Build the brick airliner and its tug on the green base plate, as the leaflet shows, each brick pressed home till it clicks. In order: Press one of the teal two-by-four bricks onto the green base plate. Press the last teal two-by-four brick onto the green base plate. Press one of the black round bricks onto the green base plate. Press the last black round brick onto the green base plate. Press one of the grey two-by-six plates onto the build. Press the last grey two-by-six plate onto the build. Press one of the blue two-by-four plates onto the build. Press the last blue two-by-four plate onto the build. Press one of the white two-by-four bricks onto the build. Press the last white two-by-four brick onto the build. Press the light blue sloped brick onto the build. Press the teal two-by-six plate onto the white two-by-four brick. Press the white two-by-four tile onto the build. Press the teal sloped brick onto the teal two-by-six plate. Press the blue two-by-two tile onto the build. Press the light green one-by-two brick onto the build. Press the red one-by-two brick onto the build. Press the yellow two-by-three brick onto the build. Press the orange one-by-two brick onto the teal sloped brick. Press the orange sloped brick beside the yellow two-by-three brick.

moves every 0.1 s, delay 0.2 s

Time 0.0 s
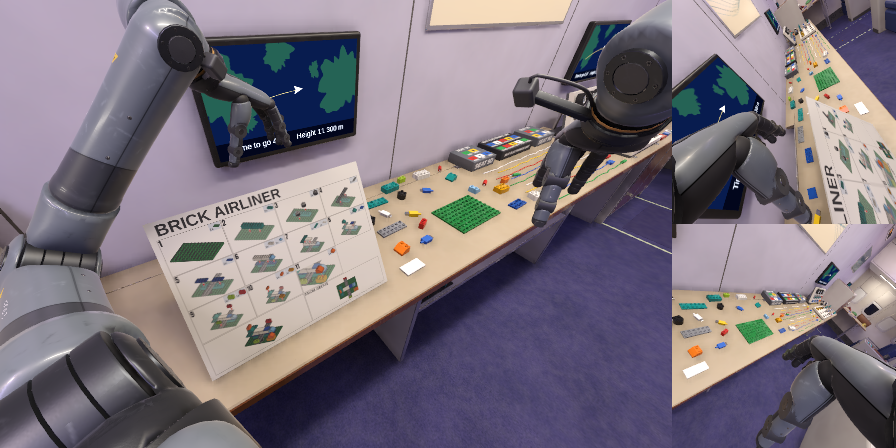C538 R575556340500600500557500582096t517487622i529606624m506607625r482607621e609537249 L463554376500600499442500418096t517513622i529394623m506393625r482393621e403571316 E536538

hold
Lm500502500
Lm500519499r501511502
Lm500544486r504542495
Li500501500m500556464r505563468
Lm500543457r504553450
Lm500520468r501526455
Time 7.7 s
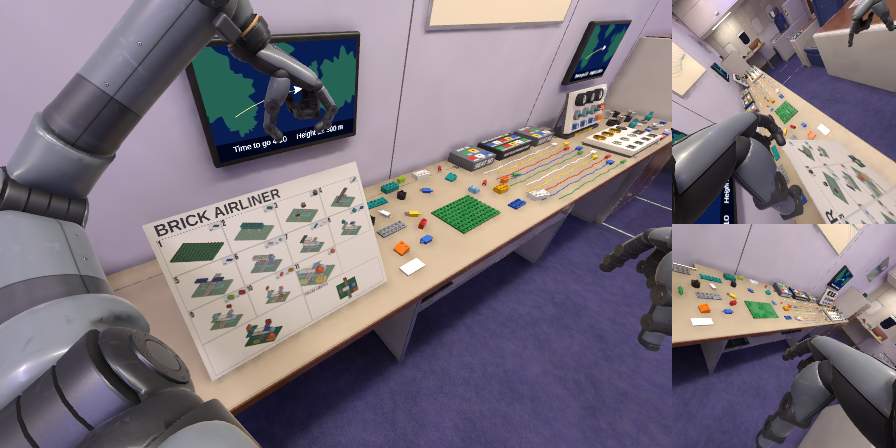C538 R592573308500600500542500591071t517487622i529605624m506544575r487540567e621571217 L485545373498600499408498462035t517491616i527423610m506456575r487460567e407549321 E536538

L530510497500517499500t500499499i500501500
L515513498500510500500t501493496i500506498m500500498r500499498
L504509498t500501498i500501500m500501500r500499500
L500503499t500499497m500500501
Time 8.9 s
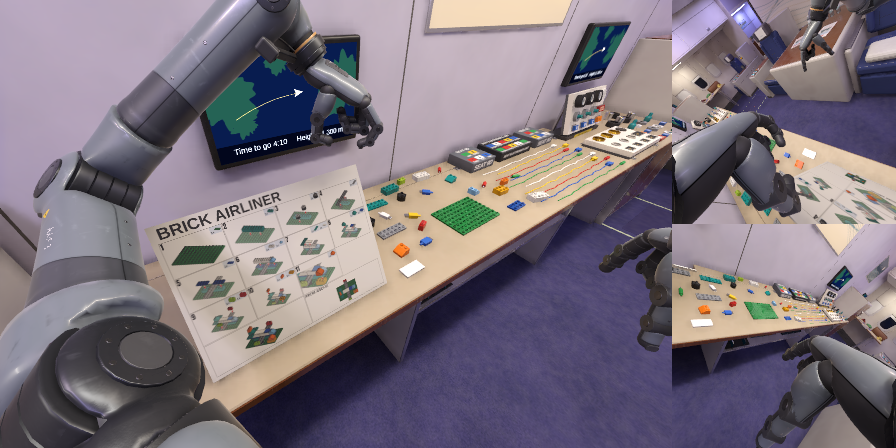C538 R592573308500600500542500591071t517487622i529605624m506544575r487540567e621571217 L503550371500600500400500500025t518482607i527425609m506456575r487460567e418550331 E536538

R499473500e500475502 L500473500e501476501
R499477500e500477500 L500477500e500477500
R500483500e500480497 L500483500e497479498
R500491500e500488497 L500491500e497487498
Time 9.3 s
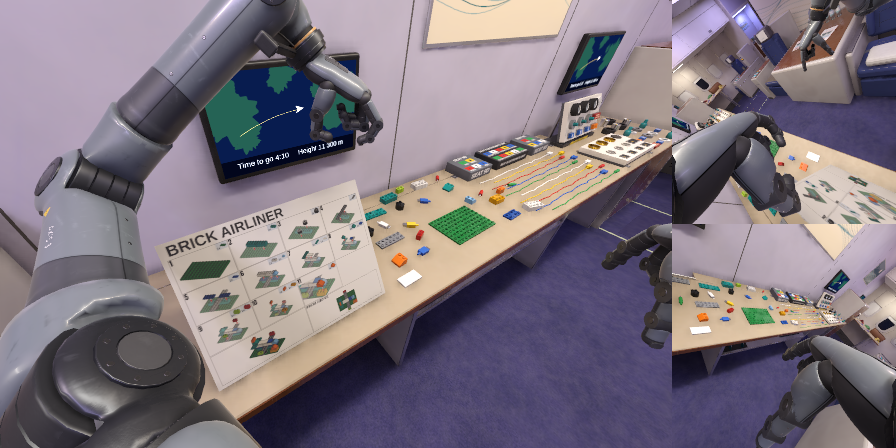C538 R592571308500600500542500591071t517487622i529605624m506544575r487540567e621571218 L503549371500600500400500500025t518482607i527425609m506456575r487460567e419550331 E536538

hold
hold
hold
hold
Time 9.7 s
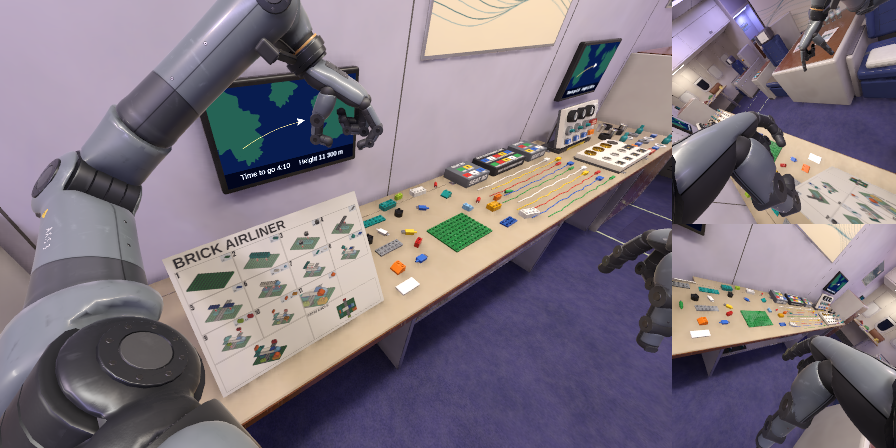C538 R592573308500600500542500591071t517487622i529605624m506544575r487540567e621571217 L503551371500600500400500500025t518482607i527425609m506456575r487460567e418550331 E536538

hold
B504500495
B514500484
B526499469
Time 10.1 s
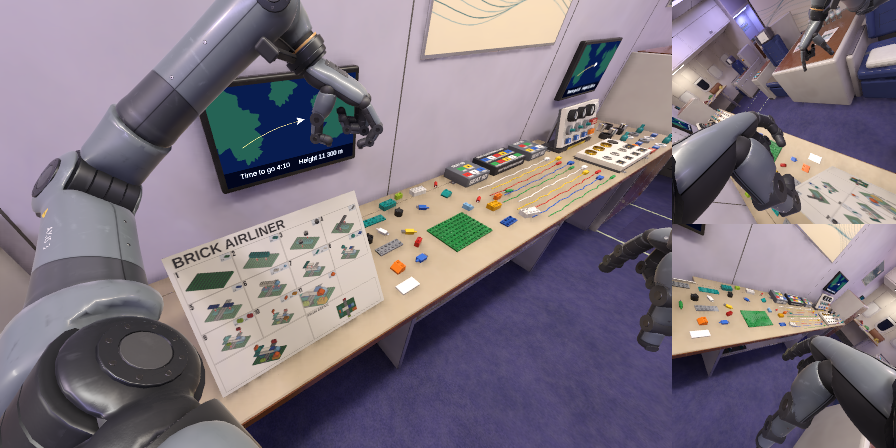C538 R592573308500600500542500591071t517487622i529605624m506544575r487540567e621571217 L503550371500600500400500500025t518482607i527425609m506456575r487460567e418550331 E536538

R505503503 L505502503 B538498454
L507502503 B547497443
R505502501 L506501502 B555497436
L503500500 B559496432
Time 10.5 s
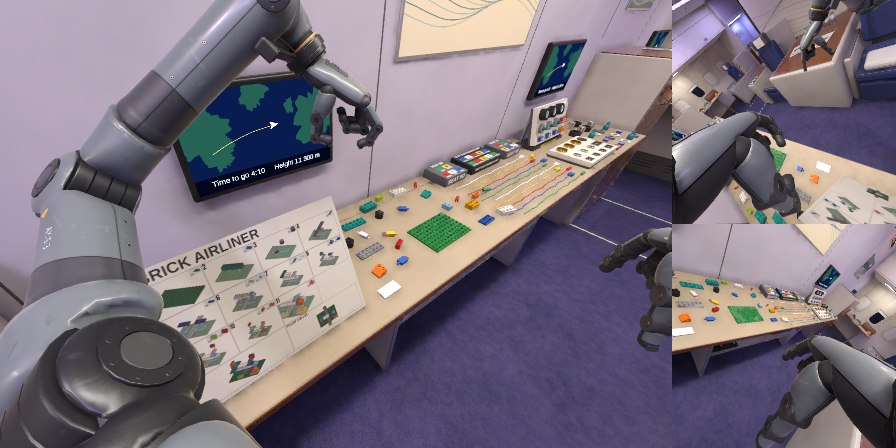C538 R592573308501600500542499591071t517487622i529605624m506544575r487540567e622571218 L503550371500600500400500500025t518482607i527425609m506456575r487460567e419550331 E536538

B562496429
B561496428
R501500499 B558496433
B553497439
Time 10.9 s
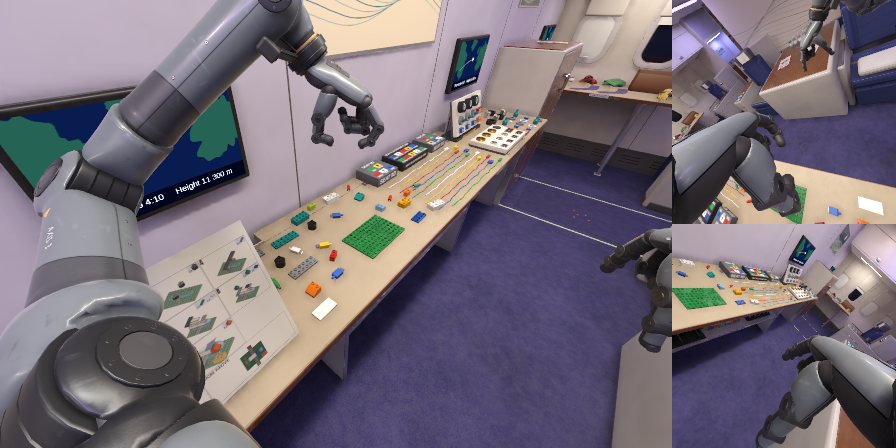C538 R593573308501600500542500591071t517487622i529605624m506544575r487540567e621571217 L503551371500600500400500500025t518482607i527425609m506456575r487460567e419550331 E536538

B545497449
B535498460
L496498497 B524499473
R497498498 B512499490
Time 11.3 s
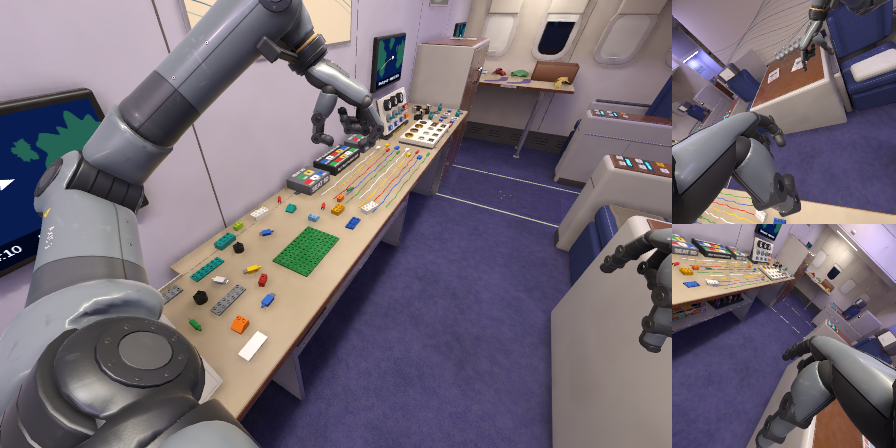C538 R592573308500600500542500591071t517487622i529605624m506544575r487540567e620571216 L503551371499600500400499500025t518482607i527425609m506456575r487460567e418550330 E536538

R496498499 L495498498 B502499500
B499499507
L497499498 B499499513
B500499519
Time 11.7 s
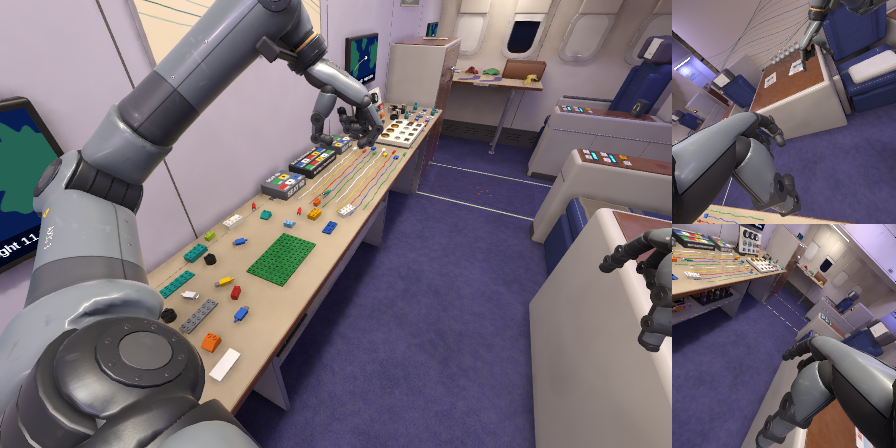C538 R592573308500600500542500591071t517487622i529605624m506544575r487540567e620571217 L503551371499600500400499500025t518482607i527425609m506456575r487460567e418550331 E536538

B500499526
R500500501 L499500501 B500499532
R498499500 B500499539
B500499544
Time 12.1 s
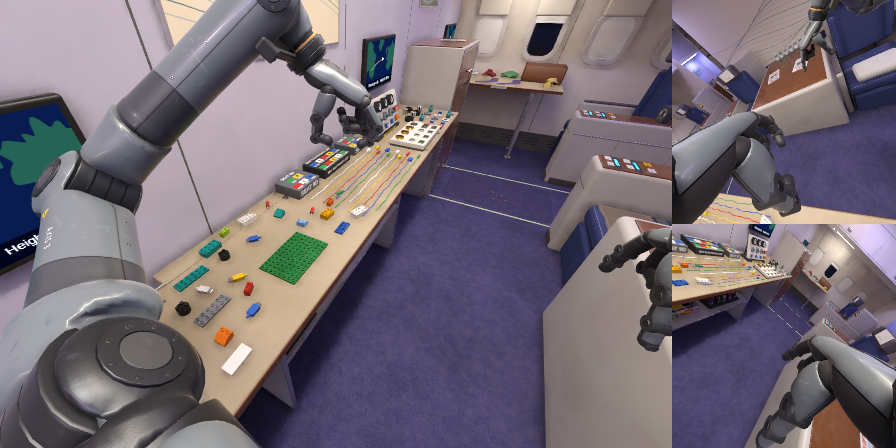C538 R592573308500600500542500591071t517487622i529605624m506544575r487540567e620571217 L503550371500600500400500500025t518482607i527425609m506456575r487460567e418550331 E536538

B500499550
R500500501 L500500500500499500500 B500499555
B501499560
L499500500 B501499564
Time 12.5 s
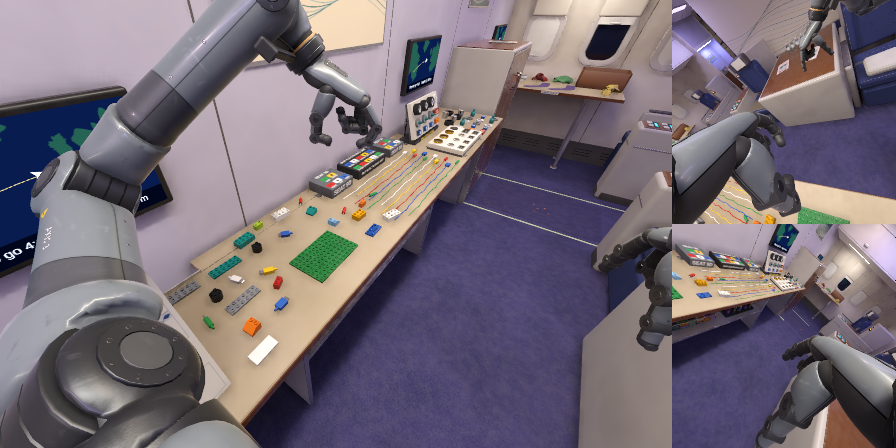C538 R592573309500600500542500591071t517487622i529605624m506544575r487540567e621571217 L503550371500600500400500500025t518482607i527425609m506456575r487460567e418550331 E536538

B500499568
B500499572
R499499499500499500500 B501499575
B501499579
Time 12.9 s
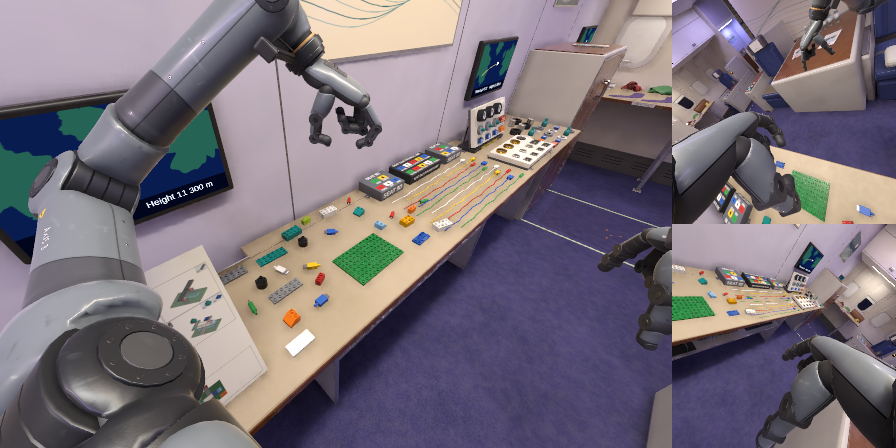C538 R592573309500600500542500591071t517487622i529605624m506544575r487540567e621571217 L502550371500600500400500499025t518482607i527425609m506456575r487460567e417550330 E536538

L500500500 B501499582
B500499583
R499500500 B500499584
B501499585
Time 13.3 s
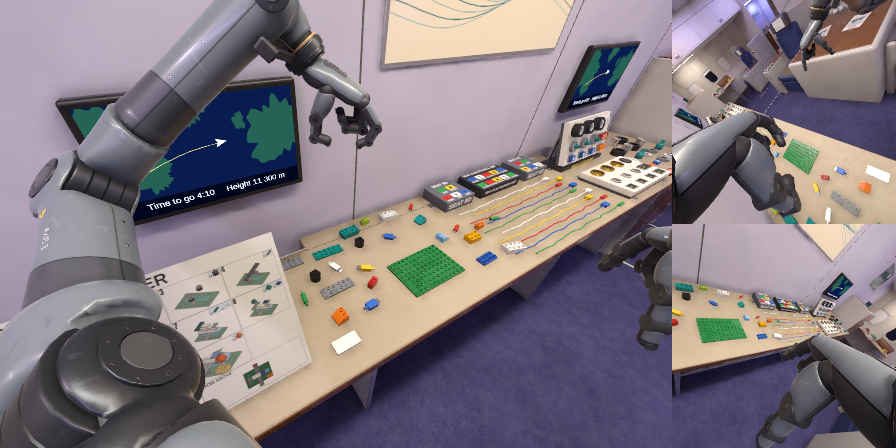C538 R592573309500600500541500591071t517487622i529605624m506544575r487540567e621571217 L502550371500600500400500499025t518482607i527425609m506456575r487460567e417550330 E536538

B501499585
L500500500 B501499586
B501499585
B501499584
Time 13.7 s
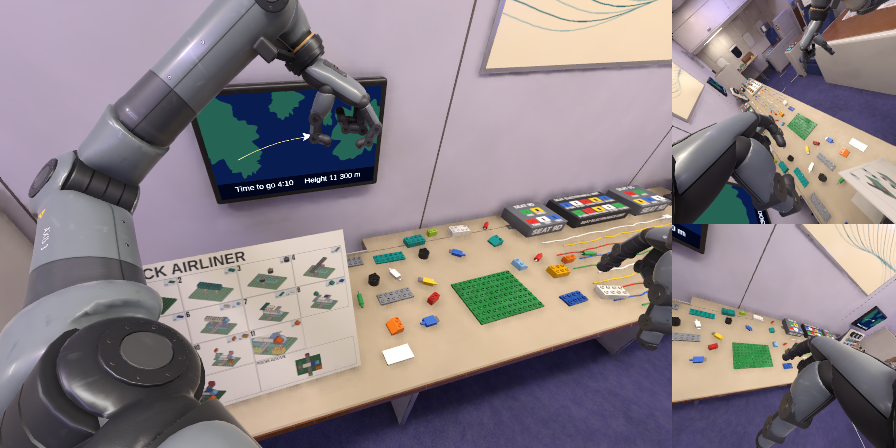C538 R592573309500600500542500591071t517487622i529605624m506544575r487540567e621571218 L502550371500600500400500499025t518482607i527425609m506456575r487460567e418550331 E536538

B501499582
B501499580
B501498577
B501498574
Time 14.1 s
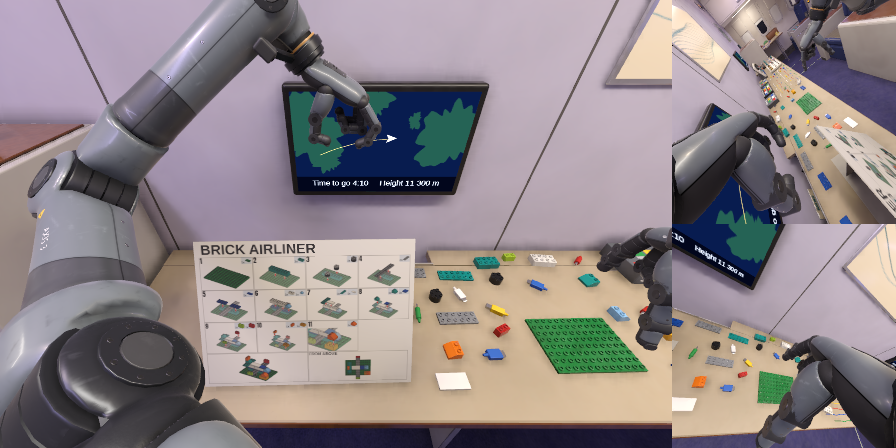C538 R592573309500600500542500591071t517487622i529605624m506544575r487540567e621571218 L502550371500600500400500499025t518482607i527425609m506456575r487460567e418550330 E536538

B502498571
B502498567
L501500499 B501498563
B501498558
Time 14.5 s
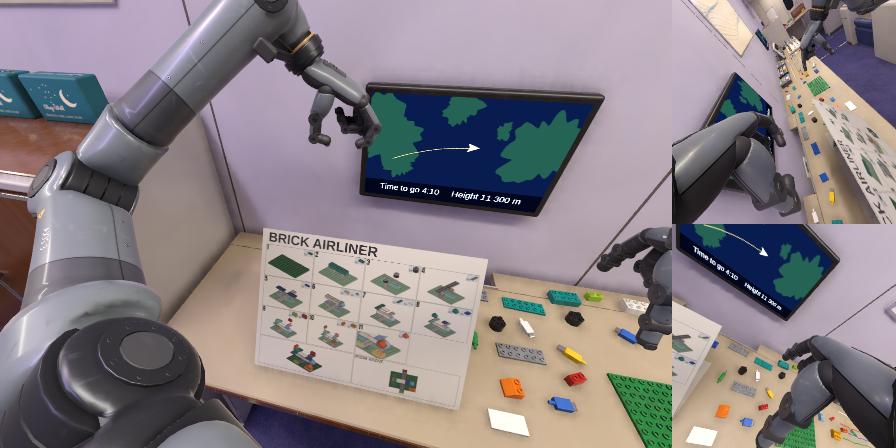C538 R592573309500600500542500591071t517487622i529605624m506544575r487540567e621571218 L502550371500600500400500499025t518482607i527425609m506456575r487460567e418550330 E536538

L500499499 B501498551
B502498546
R501500499 L502500500 B502498541
B502498537
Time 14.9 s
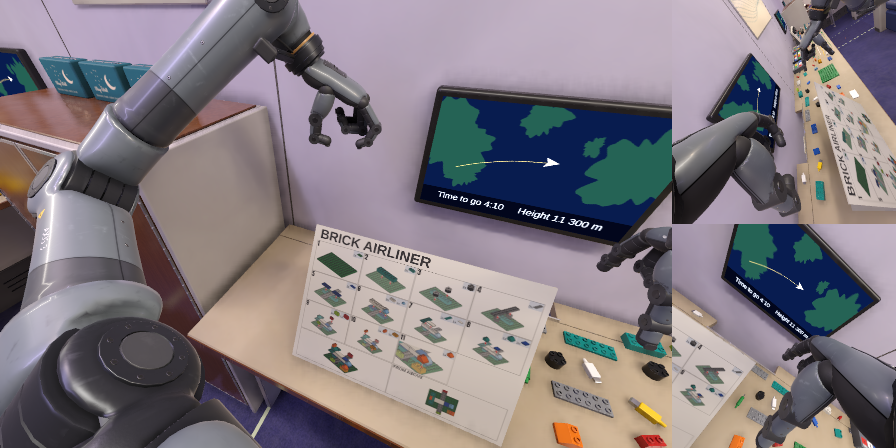C538 R592573309500600500542500591071t517487622i529605624m506544575r487540567e621571218 L502550371500600500400500499025t518482607i527425609m506456575r487460567e418550330 E536538

B501498531
R500500499 B501498524
L500499499 B501498517
R502500499500501500500 L502499499 B501498511
